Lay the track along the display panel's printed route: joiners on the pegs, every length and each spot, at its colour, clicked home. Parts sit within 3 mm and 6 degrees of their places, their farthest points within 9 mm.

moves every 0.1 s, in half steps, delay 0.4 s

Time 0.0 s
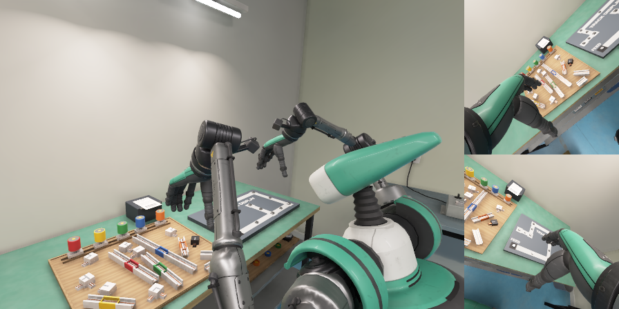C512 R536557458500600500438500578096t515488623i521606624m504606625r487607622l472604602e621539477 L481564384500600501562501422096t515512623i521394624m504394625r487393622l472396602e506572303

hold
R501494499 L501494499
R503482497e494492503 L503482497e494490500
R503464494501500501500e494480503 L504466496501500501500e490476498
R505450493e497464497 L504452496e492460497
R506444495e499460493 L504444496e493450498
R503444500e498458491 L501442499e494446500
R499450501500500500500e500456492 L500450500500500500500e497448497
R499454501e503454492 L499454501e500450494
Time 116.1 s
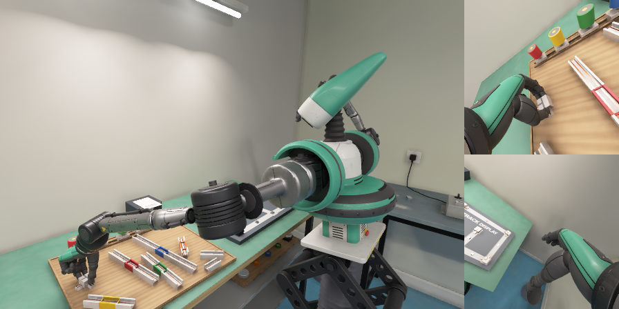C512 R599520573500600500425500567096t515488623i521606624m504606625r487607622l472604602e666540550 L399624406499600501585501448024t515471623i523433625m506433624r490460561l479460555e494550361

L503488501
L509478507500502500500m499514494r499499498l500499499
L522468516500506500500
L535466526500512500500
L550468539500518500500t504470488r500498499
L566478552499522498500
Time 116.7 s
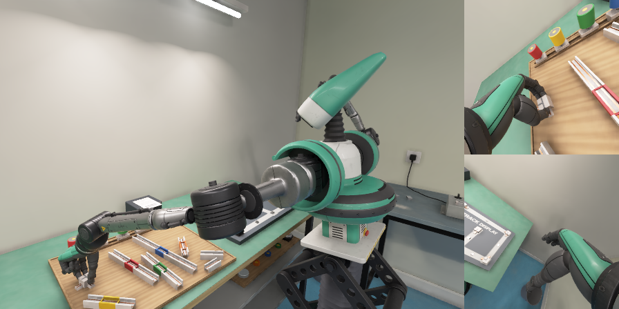C512 R599520573500600500425500567096t515488623i521606624m504606625r487607622l472604602e666540550 L399623406499600501585501448024t515471623i524433625m507433625r491459558l479459552e494550361

L579486562501526497500
L585494566502528499500
L589498568502530499500e520500480
L591500569502530499500e516504487
L591500569501530497500e511504491
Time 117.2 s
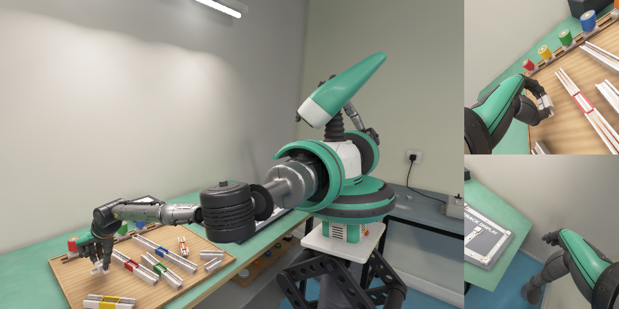C512 R599520572500600500425500567096t515488623i521606624m504606625r487607622l472604602e666540550 L410616414499600500579501438024t515471623i524433625m506433624r490457556l478458551e499548356

L589500570501530497500
L589498570502530499500
L591498569502530499500
L591498569502530499500
L589500570499530498500
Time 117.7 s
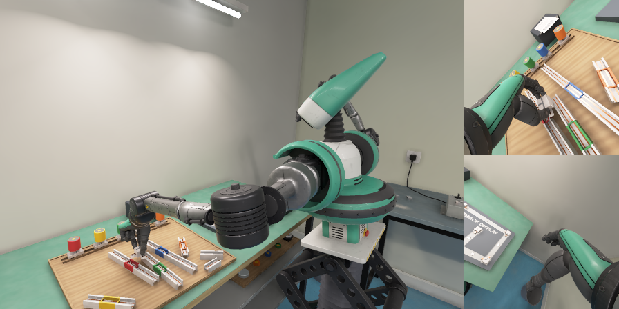C512 R599520573500600500425500567096t515488623i521606624m504606625r487607622l472604602e666540551 L432615431499600501561501421024t515471623i524433625m506433624r490457556l478458551e504548352

L589500568499530498500
L589498568501530497500
L591498569502530499500
L591500569502530499500
L591500569502530499500
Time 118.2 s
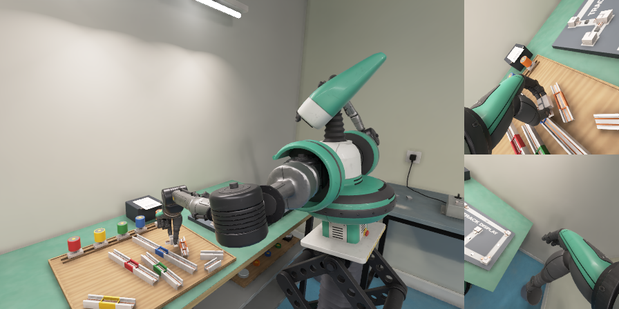C512 R599520572500600500425500567096t515488623i521606624m504606625r487607622l472604602e666540551 L455615448500600502538501407024t515471623i524433625m506433624r490457556l478458551e502548353

L589500568501530497500
L591498569499530498500
L589498570500530500500e451506563
L591498569502530499500e452504575
L589498568502530499500e454504581
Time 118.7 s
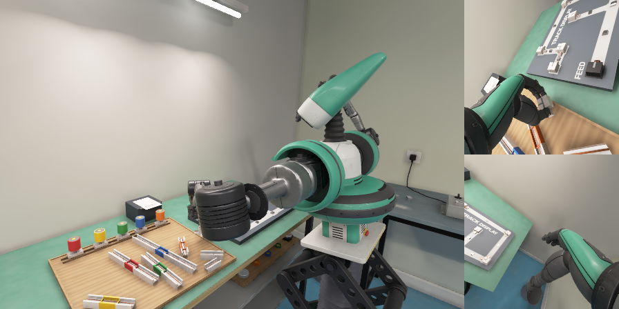C512 R599520572500600500425500567096t515488623i521606624m504606625r487607622l472604602e666540550 L478615466501600502512502401024t515471623i524433625m506433624r490457556l478458551e495549360

L590500568500530500500e457510591
L591500569502530499500e462510597
L591500569502530499500
L591498569502530499500
L590498568500528500500
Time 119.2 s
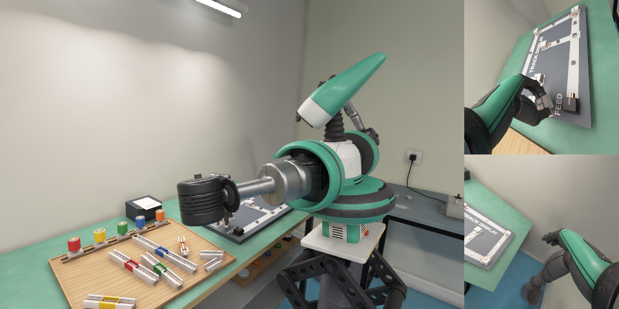C512 R599520573500600500425500567096t515488623i521606624m504606625r487607622l472604602e666540550 L501615483502600501486502401024t515471623i524433625m506433624r490457556l478458551e483551377

L590498568499528498500e491508615
L589498568501530497500e503508617
L589500568502530499500e511506615
L584498564502528499500e518506606
L574500555502524499500
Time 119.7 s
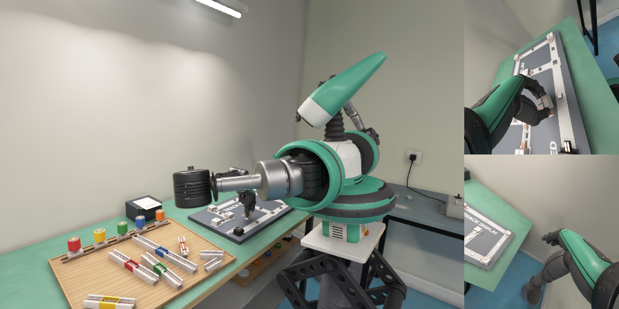C512 R599520573500600500425500567096t515488623i521606624m504606625r487607622l472604602e666540550 L524615501502600501461502408024t515471623i524433625m506433624r490457556l478458551e475554404

L558502544502520499500
L545508533502514499500
L528512520502508499500
L514512511502504499500
hold
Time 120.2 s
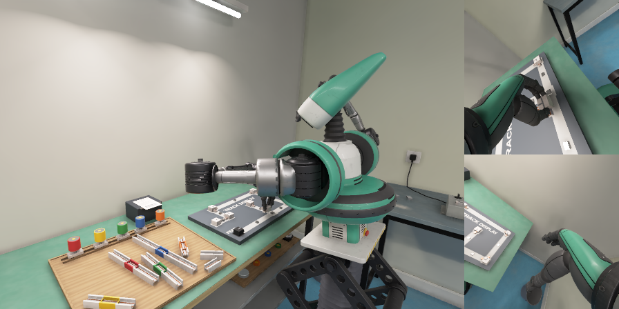C512 R599520573500600500425500567096t515488623i521606624m504606625r487607622l472604602e666540550 L546614517503600500439502421024t515471623i524433625m506433624r490457556l478458551e478556432

L501502502
hold
hold
hold
L498506496504502500500
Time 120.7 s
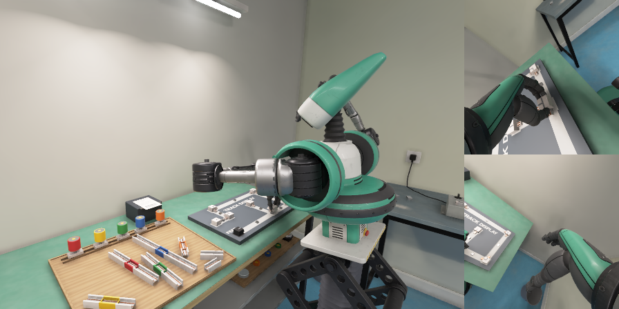C512 R599520573500600500425500567096t515488623i521606624m504606625r487607622l472604602e666540550 L553617522504600500433503425024t515471623i524433625m506433624r490457556l478458551e481559440

L496514495507504501500
L497518497
L499516498
L500514500502500499500
L500516500
L499522498
L499526498
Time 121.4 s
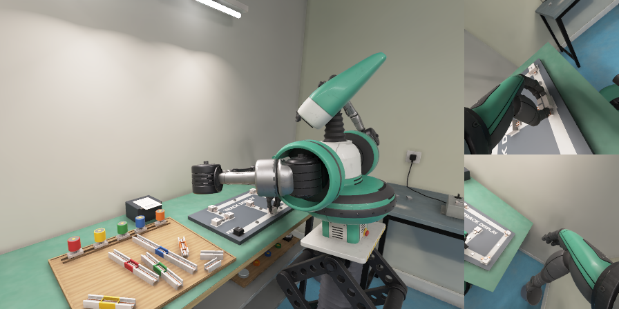C512 R599520573500600500425500567096t515488623i521606624m504606625r487607622l472604602e666540550 L552619522503600504432505427024t515471623i524433625m506433624r490457556l478458551e481560438

L499536498
L501542497e503514501
L501544497
L501540497
L499526498
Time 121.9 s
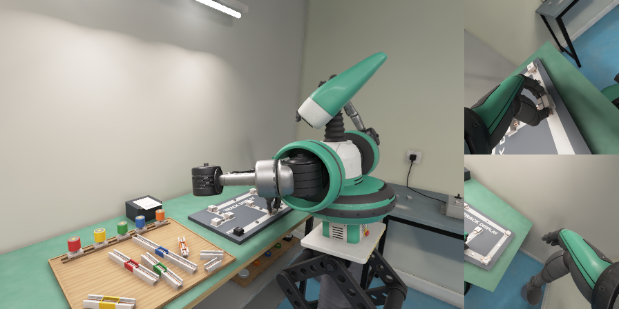C512 R599520572500600500425500567096t515488623i521606624m504606625r487607622l472604602e666540550 L552621522503600505432506427023t515470623i524432625m506432625r490457556l478458551e481561438

L499514498
L499510498
hold
hold
hold
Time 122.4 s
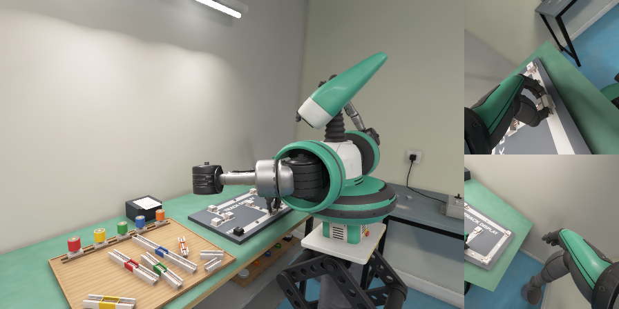C512 R599520572500600500425500567096t515488623i521606624m504606625r487607622l472604602e666540550 L552621522503600504432505427023t515470622i524432625m506432625r490457556l478458551e481561439

hold
Lt501485496i499508498m500508497
Lt499500500i500501500m500501500
Lt500501500i500499500m500499500
Lt500502500i500499500m500499500
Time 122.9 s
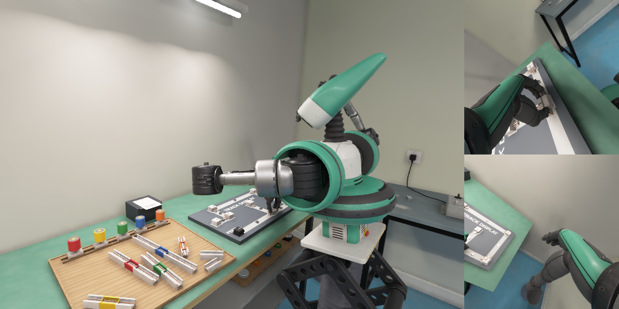C512 R599520572500600500425500567096t515488623i521606624m504606625r487607622l472604602e666540551 L552621522503600504432506427023t515470622i524432625m507432625r490457556l478458551e481561439

Lt500502500i500498500m500498500
Lt500503501i500498500m500498500
Lt500509502i500494500m500495500r500502504l500502502
Lt500512502i500493500m500495500l500501503
Lt500514503i500496500m500497500r500502507l501502505
Lt501514503i500501500l500501503
L499510498t501514503i500502500
L498510496t501513502r500500502l500500502
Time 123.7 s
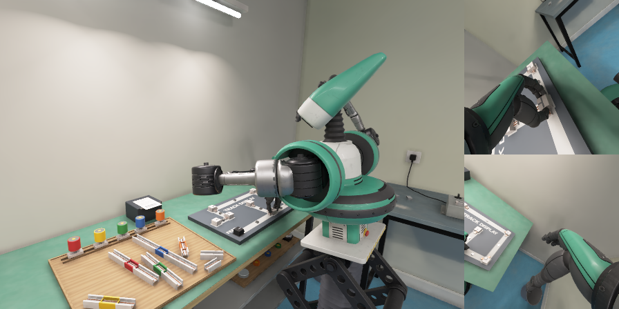C512 R599520572500600500425500567096t515488623i521606624m504606625r487607622l472604602e666540551 L552621522504600505432506427030t515472622i524427625m507428625r490457556l478458552e481561438

L497508497t502512501r500500502
L497498499t501505500r500500502
L498494501t500491499i500502500m499502500l501501502
L500490500t500484498i500504499m499504499r500500499l501501500
L500484500t500485498r500500498l501500499
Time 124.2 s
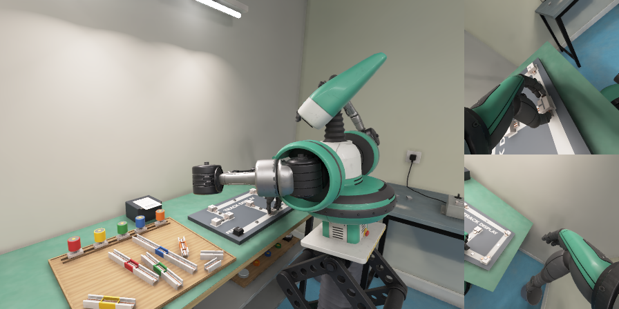C512 R599520572500600500425500567096t515488623i521606624m504606625r487607622l472604602e666540551 L553621522503600504432505427045t515485625i524425625m507425625r490459564l478460556e481561439

L499476498t499500500i500498501m500499501r500500501l500500501
L494470492500504500500t499505501i500497501
L487466480500510500500
L479468466500516500500i500499500
L468476451498522501500
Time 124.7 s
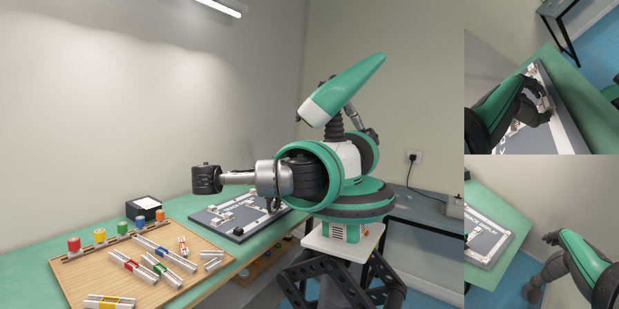C512 R599520573500600500425500567096t515488623i521606624m504606625r487607622l472604602e666540551 L552620522504600504432506427034t516477624i524428624m506427624r490459564l479461558e481560438

L458484438498530501500
L450494424498536501500e484498428
L446498416498540501500t501497500i500501500m500502500e486498423
L446500415498540501500t501490499i500504500m500505499r500500498l500500499
L444500415498540501500t500497500i500501500m500501500r500501500l501500500
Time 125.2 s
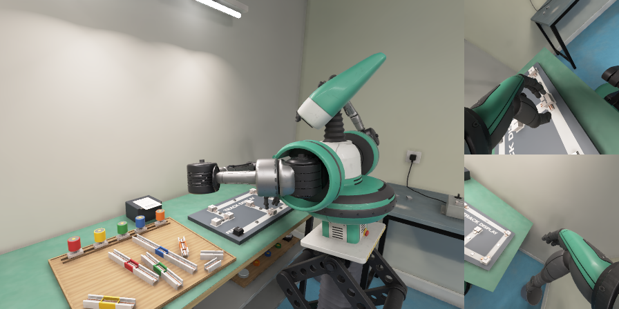C512 R599520573500600500425500567096t515488623i521606624m504606625r487607622l472604602e666540551 L548612516503600504425505434041t515481625i524425625m506425626r490459566l479461559e478557431

L443502414496542502500t500501500i500501500m501500500
L443502414496542502500m500499500r500500501l500500501
L443500414498542501500t500502500e505492437
L443500414498540501500e507488440
L443500414496540502500e508488444
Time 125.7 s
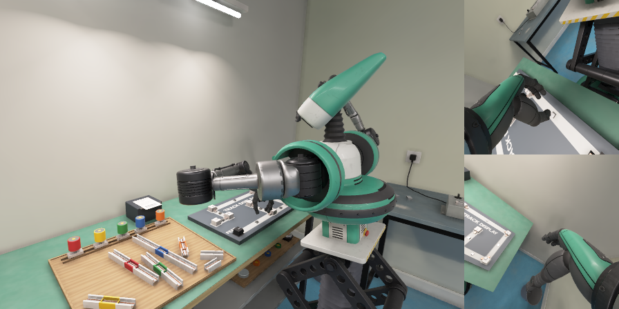C512 R599520573500600500425500567096t515488623i521606624m504606625r487607622l472604602e666540551 L535611495503600503408504461032t515475624i524427625m506429625r490460565l479461559e475557412

L445502413496540502500e511492445
L443500414498542501500e513490451
L443502414498542501500
L443502414496540502500
L443502414496540502500
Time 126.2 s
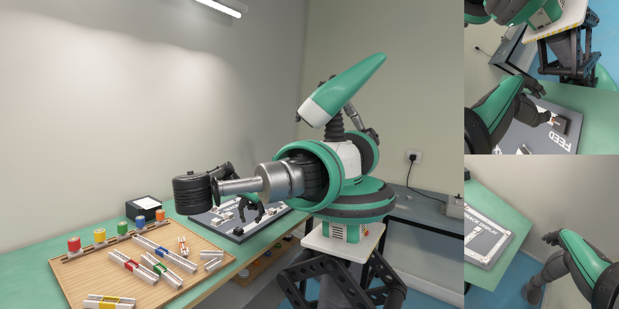C512 R599520572500600500425500567096t515488623i521606624m504606625r487607622l472604602e666540551 L520612474502600502400502496037t515479624i524427625m506428625r490460566l479461560e476556395

L443500414499542503500
L443500414499542503500
L443500414499540503500
L447502418499538503500
L454506429499534503500
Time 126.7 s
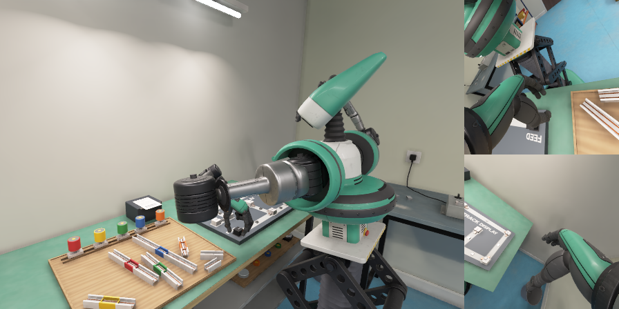C512 R599520573500600500425500567096t515488623i521606624m504606625r487607622l472604602e666540550 L506612452501600501405501531037t515479624i524427625m506428625r490460566l479461560e481553382

L462510442496528502500
L470516456496520502500
L481516471498514501500
L489514485
L495508493
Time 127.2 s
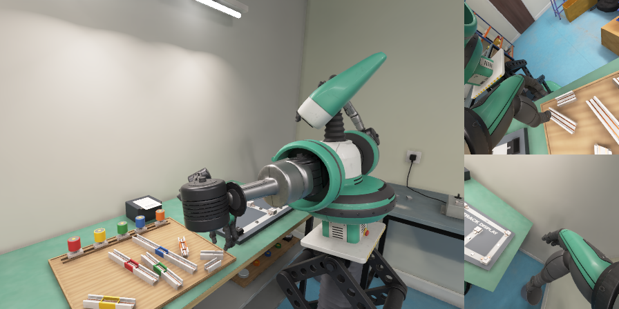C512 R599520572500600500425500567096t515488623i521606624m504606625r487607622l472604602e666540550 L493612432500600502420499560037t515479624i524427625m506428625r490460566l479461560e487551369

hold
hold
hold
L500504500
L500510500
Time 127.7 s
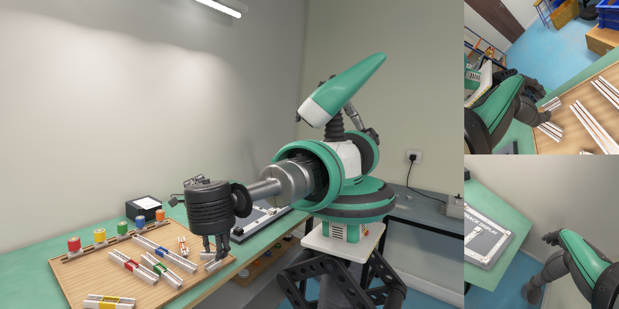C512 R599520573500600500425500567096t515488623i521606624m504606625r487607622l472604602e666540550 L488616425500600501427499569037t515479624i524427625m506428625r490460566l479461560e489551366

L500520500499500503500
L500526500
L500532500
L502530499
L502524499
L500514500
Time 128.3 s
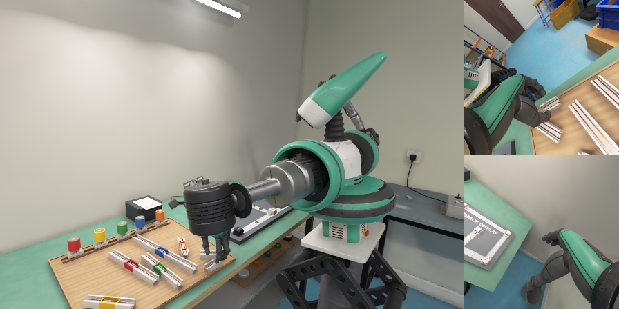C512 R599520573500600500425500567096t515488623i521606624m504606625r487607622l472604602e666540550 L488618425499600501427499568037t515479624i524427625m506428625r490460566l479461560e489552367

L500508500
hold
hold
Lt500497500i500503500m500502500
Lt500492500i500509500m500508500
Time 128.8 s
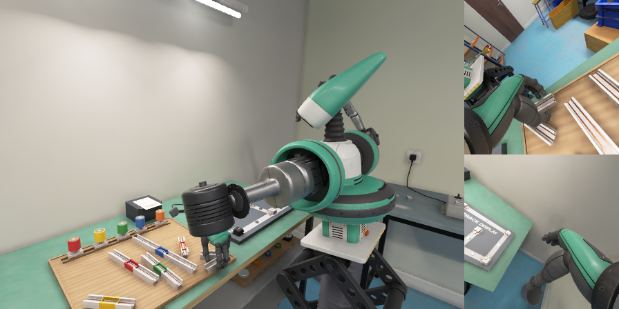C512 R599520573500600500425500567096t515488623i521606624m504606625r487607622l472604602e666540550 L488624425499600501427499568037t515479624i524427625m506428625r490460566l479461560e488553368

Lt500494500i500507500m500506500
Lt501491498i499504499m500504499r500500499l500500499
Lt502481494i499508497m500509496r500500497l501500497
Lt503470488i498513495m500514494
Lt503471488i498515495m500516493r500500497l501499497
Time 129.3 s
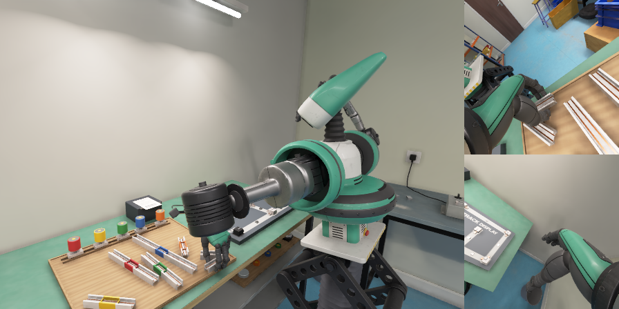C512 R599520573500600500425500567096t515488623i521606624m504606625r487607622l472604602e666540550 L488625425499600501427499568027t515474624i524433626m506432625r490460566l479461560e488553368

Li498516495m499517493r500500497l501500497
Lt503472488i498517494r500500497
Lr500500497l500500498
Lt503471487m500514494r500500497l500500498
hold
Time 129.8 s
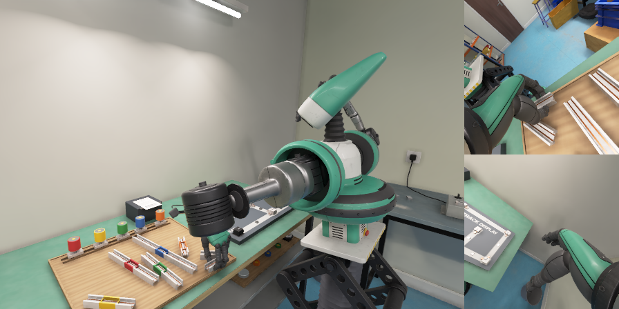C512 R599520573500600500425500567096t515488623i521606624m504606625r487607622l472604602e666540550 L488625425499600501427499568018t516467623i523435625m507435624r490460563l479460556e488553368

L500496500r500499498l500499498
L500492500
L500486500
L501476502r499499499l500499499
L500466511
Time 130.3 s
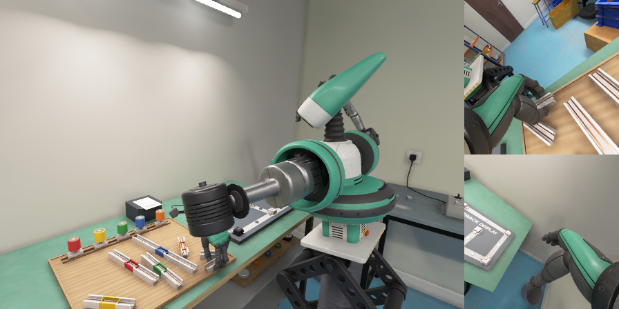C512 R599520573500600500425500567096t515488623i521606624m504606625r487607622l472604602e666540550 L488625425499600501427499568018t515468623i523436625m507435624r491460559l479461553e488553368

L501460523502500499500
L504460540r500499499
L505464557504500500500e476494535
L508472573504498500500
L508482588505498502500
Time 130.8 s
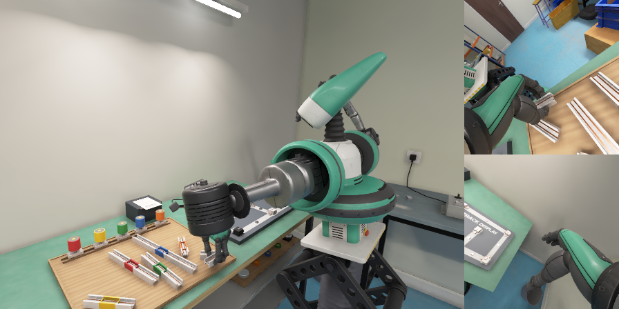C512 R599520572500600500425500567096t515488623i521606624m504606625r487607622l472604602e666540550 L488619427499600501427499568018t515468623i523436625m507435624r490459557l478459551e488552368

L510492598507498501500
L510496603507498501500
L510498604507496501500
L510500604507496501500
L510500604509498500500e484504590
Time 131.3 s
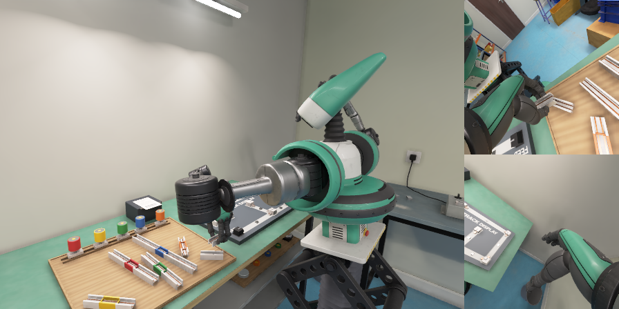C512 R599520573500600500425500567096t515488623i521606624m504606625r487607622l472604602e666540550 L490612444498600504427496568018t515468623i523436625m507435624r490458556l478459551e482552379

L510500604509498500500
L510500603508498503500
L509500601508498503500
L508498595508498503500
L507498582507498501500
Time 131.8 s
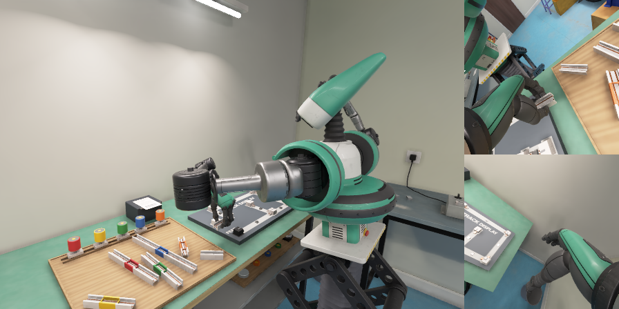C512 R599520573500600500425500567096t515488623i521606624m504606625r487607622l472604602e666540551 L493612471498599510425492566018t515468623i523436625m507435624r490458556l478459551e475555401

L504502566507498501500e509498557
L504508549
L502510530
L502510514
L500506504
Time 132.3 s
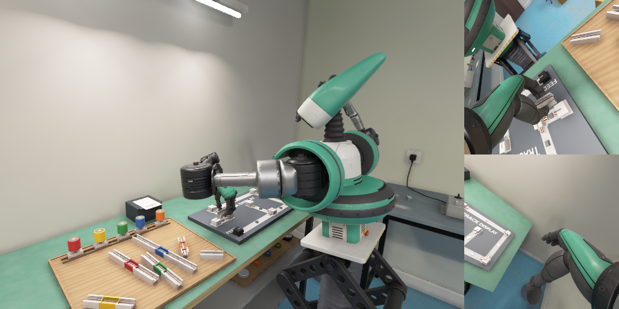C512 R599520573500600500425500567096t515488623i521606624m504606625r487607622l472604602e666540551 L495612494497599515424488564018t515468623i523436625m507435624r490458556l478459551e476556423

L500504500
L500502500
hold
hold
hold
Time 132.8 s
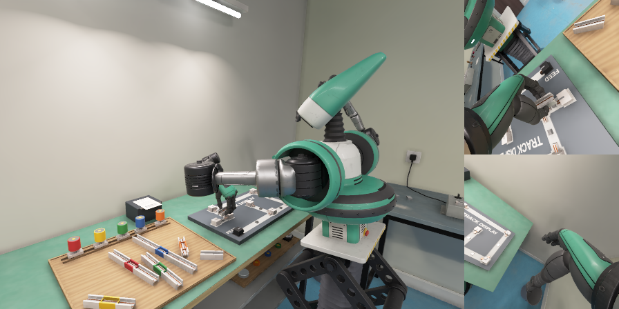C512 R599520573500600500425500567096t515488623i521606624m504606625r487607622l472604602e666540550 L495614500496599516424487563018t515468623i523436625m507435624r490458556l478459551e478557429

L499510498503498497500
L497518497506498493500
L496516495
L494506496
L497504497
L499506498
L500510500493498505500
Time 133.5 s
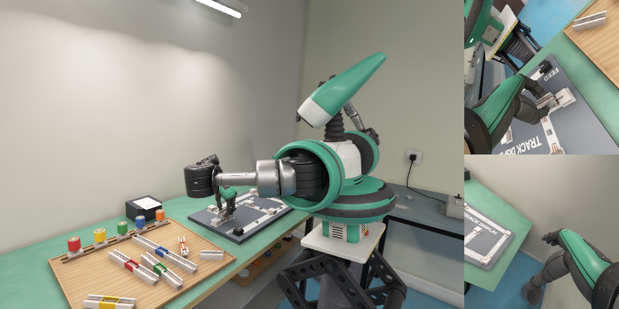C512 R599520573500600500425500567096t515488623i521606624m504606625r487607622l472604602e666540550 L495616500498598518423487562018t515468623i523436625m507435624r490458556l478459551e477558428

L501514502487498510500
L502516504484500513500
L502516506486502513500
L497512508487500506500
L491508510489500494500
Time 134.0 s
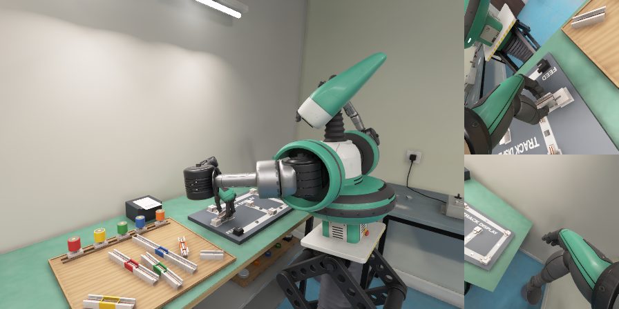C512 R599520573500600500425500567096t515488623i521606624m504606625r487607622l472604602e666540550 L495618500498598518422487562018t515468623i523436625m507435624r490458556l478459551e478559428

L491506508487500484500
L493506505486500482500
L495506504490500487500
L497502503496500495500
hold
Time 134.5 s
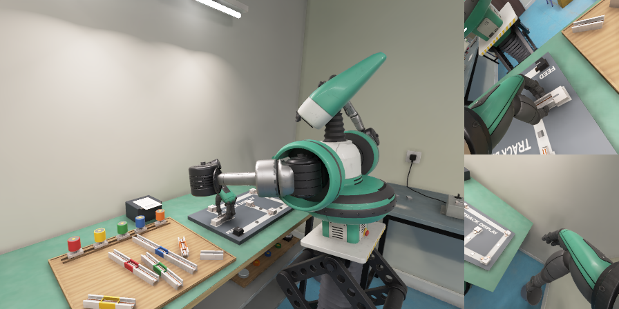C512 R599520573500600500425500567096t515488623i521606624m504606625r487607622l472604602e666540550 L494621501493600505423491563018t515468623i523436625m507435624r490458556l478459551e480560436

L498500501
hold
Lt502485495i499508498m499507498
L500500500t499500500i500501500m500501500
L500496500t500501500i500499500m500499500
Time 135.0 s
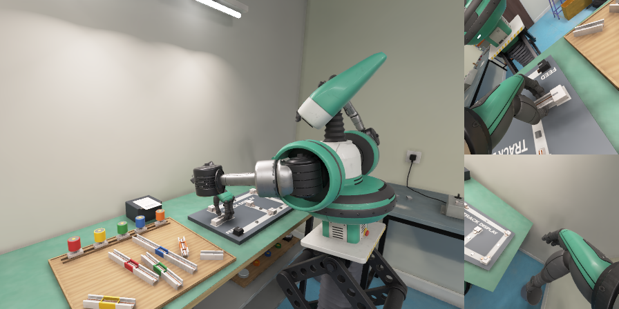C512 R599520572500600500425500567096t515488623i521606624m504606625r487607622l472604602e666540550 L494622502502600498423503564018t515468623i523435625m507435624r490458556l478459551e483562441

L500492500t500501500i500499500m500499500e497490499
L500486500i500499500m500499500e497486499
L500478500
L498476501t500500499
L495480504501502502500
L491486508503502501500
L486494513503504503500
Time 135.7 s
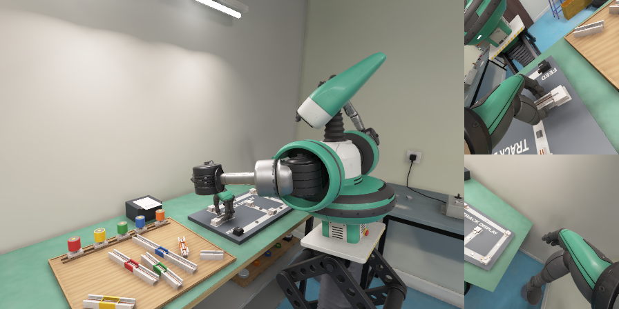C512 R599520573500600500425500567096t515488623i521606624m504606625r487607622l472604602e666540550 L494621502502600498423502564022t515470623i523433625m507433625r490458556l478459551e482560441

L484502513503504503500
L487508510503504503500
L493512505t500502501r500502510l501502508
L498516501t500498500i500502499m500503499r500502508l501502507
L498520501t501493499i500504499m499505499r500500503l500501503
